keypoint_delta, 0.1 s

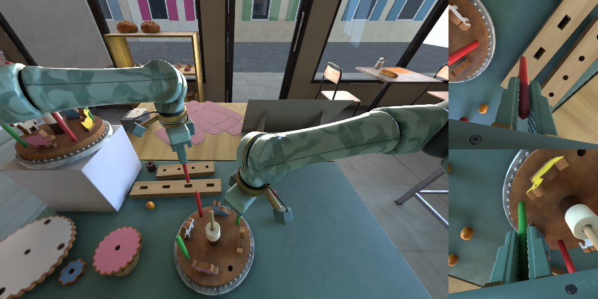R 43 393 218, -11 99 10, -67 0 -74, 11. L -122 324 336, 0 100 0, -43 0 90, 11. Base. Head 0 41. Camera 536, 0 66 75, 100 0 0

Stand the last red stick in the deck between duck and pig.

R500505501497501496503501502 L500500500502500496498500504 B500500500
